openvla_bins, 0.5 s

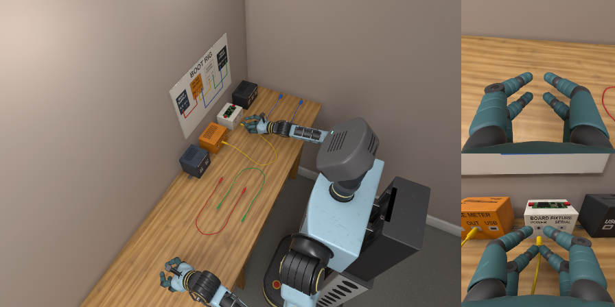R 86 -162 1432, -83 -20 53, 48 -73 49, 14, tips 19 -15 131, 19 15 131, -19 7 132, -19 -6 132. L -218 421 946, -66 13 74, 41 -76 51, 16, tips 19 16 131, 19 -16 131, -19 -16 131, -19 16 131. Base. Camera 1945, -8 -59 -80

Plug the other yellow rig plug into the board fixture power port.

120 126 133 138 112 139 34 128 128 128 128 128 128 128 128 128 128 128 128 128 128 128 128 128 128 36 128 128 128 128 128 128 128 128 128 128 128 128 128 128 128
